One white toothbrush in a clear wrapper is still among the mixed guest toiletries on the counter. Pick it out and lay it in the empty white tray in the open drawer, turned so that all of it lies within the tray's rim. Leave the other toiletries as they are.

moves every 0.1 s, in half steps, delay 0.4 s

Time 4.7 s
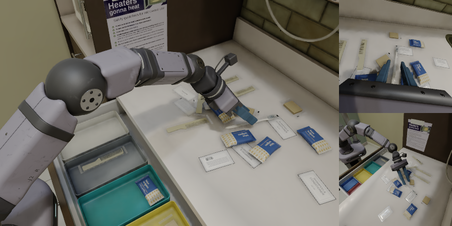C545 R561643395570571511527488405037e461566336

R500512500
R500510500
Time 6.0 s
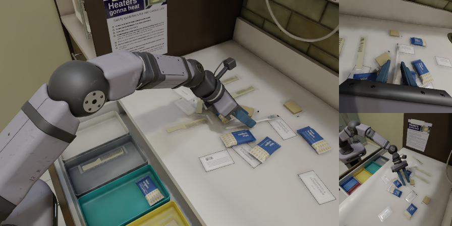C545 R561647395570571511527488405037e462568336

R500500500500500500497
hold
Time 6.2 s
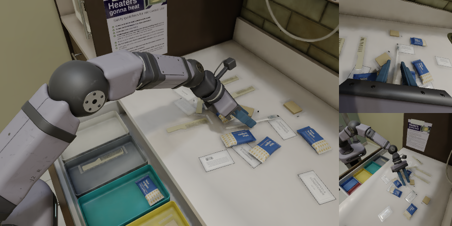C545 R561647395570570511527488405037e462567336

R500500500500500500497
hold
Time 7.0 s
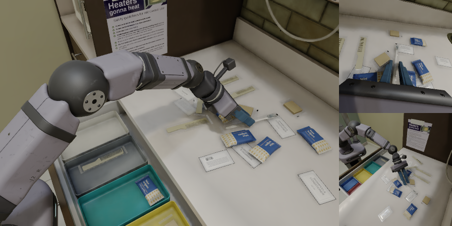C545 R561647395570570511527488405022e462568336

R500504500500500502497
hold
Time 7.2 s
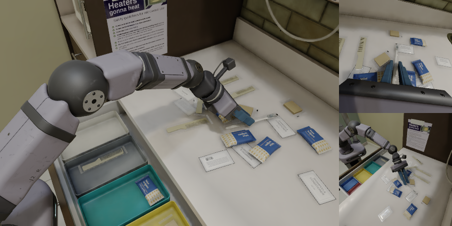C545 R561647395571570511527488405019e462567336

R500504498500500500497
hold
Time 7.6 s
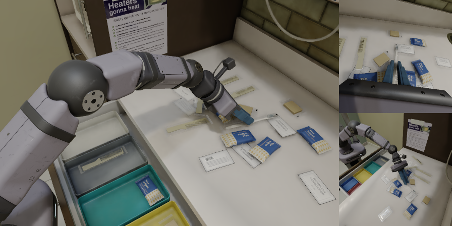C545 R561647395570570511527488405013e462567336

R502504500500500502497
hold
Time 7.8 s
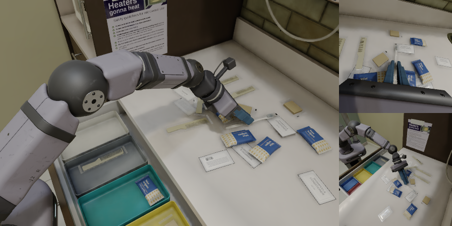C545 R561647395570570512527488404010e462567336

R502502500500500500500
hold
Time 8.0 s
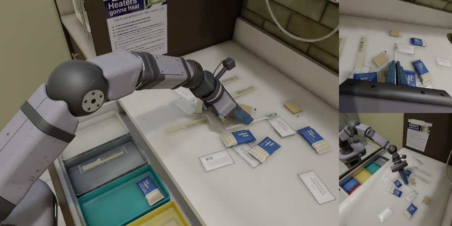C545 R561647395571570511527488405004e462567336

hold
hold
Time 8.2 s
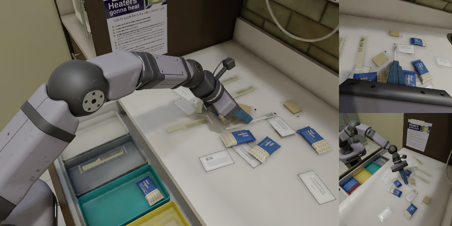C545 R561647395570570511527488405000e462568336

hold
R502500500
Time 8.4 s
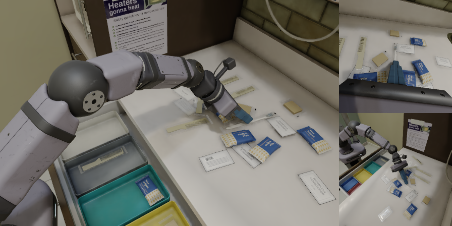C545 R561647395570570511527488405000e462568336

R502496500500500500537
R502490500500498500500
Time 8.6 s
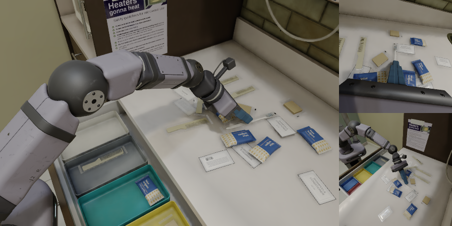C545 R561647395570570511527488405000e462568336

R500486502500496500500
R498488504500494500500
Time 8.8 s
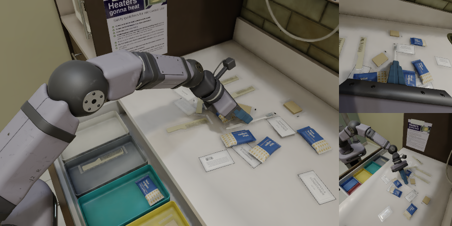C545 R561647395570570511527488405000e462568336

R500492504
R500494502500498500500
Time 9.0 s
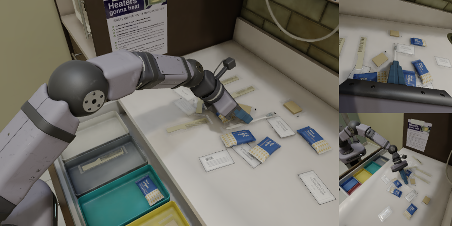C545 R561647395570570511527488405000e462567336

R500496500500498500500
hold
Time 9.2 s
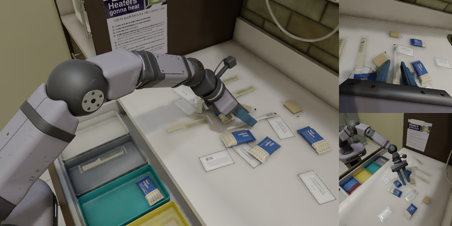C545 R561645395570570512529488405037e461567336

R500500500
hold
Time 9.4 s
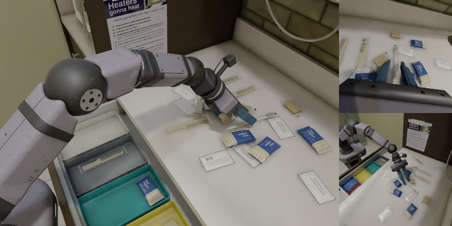C545 R561644396570570513530488406037e461566335

hold
hold
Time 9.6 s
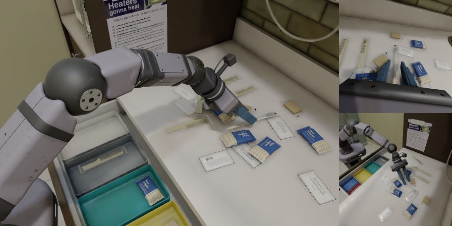C545 R561644396570570514531488406037e461566335

R498504500500498500500
R496508500500494500500
R496510500500492500500
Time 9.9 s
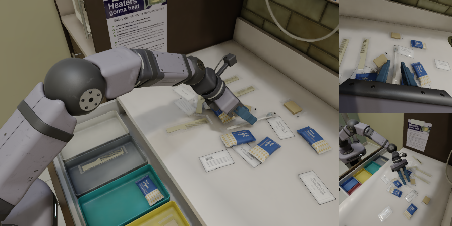C545 R561644396570570514531488406037e461566335

R498510500500492500500
R500512500
R500510500500498500500
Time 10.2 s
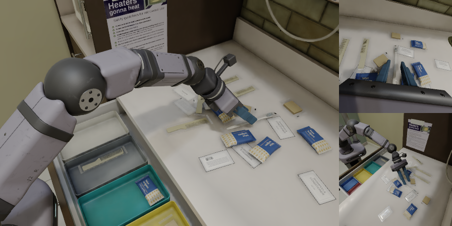C545 R560644396570570514532488406037e461565335

R500512500
R500512498
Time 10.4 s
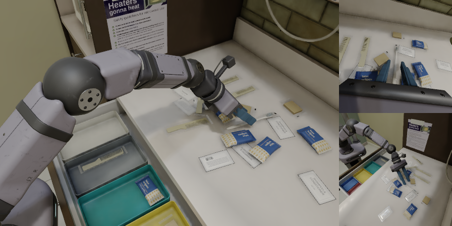C545 R560645396569570516535488407037e461565334

R500512498
R500500500
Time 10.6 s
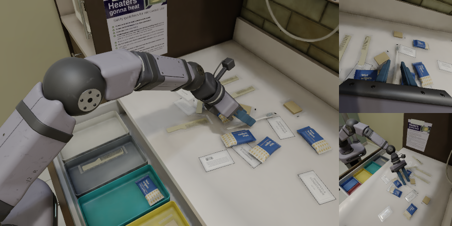C545 R560646396569570518536488408037e461565334

hold
hold
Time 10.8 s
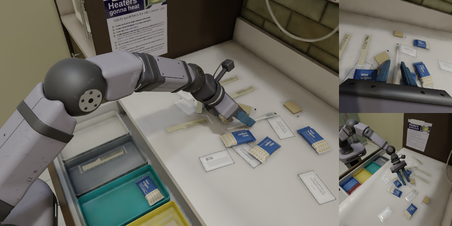C545 R560647396569570518537488408037e462565334

hold
hold
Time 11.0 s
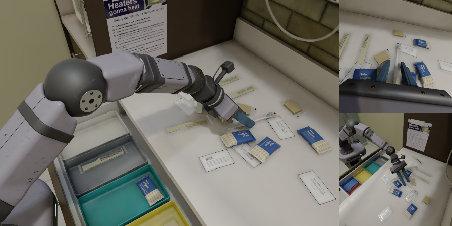C545 R560648396569570518537488408037e462565334

hold
R500500500500500500497
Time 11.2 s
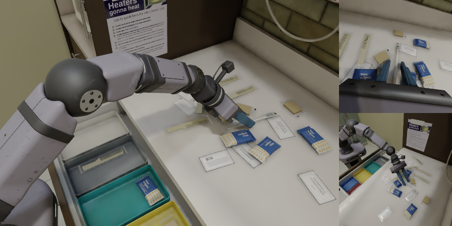C545 R560648396569570518537488408037e462565334

R500502500
R500502500500500500497
hold
R500502500500500500497
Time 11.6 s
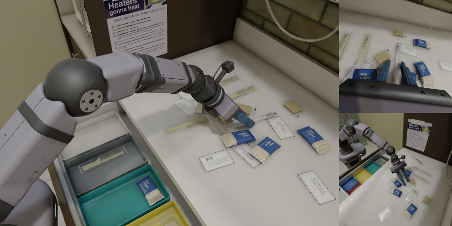C545 R560648396569570518537488408037e462565334

hold
R500502500500500500497
